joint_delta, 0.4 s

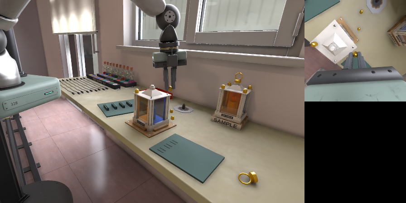R joints -12 41 6 85 -4 48 -96, 631 182 911, 10 6 -99, 90 42 12, 14. Torso joints 498. Base. Camera 715 -400 1052, -23 91 -33, 96 26 5

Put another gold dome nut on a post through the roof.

R524481556539415453291486 B500500500
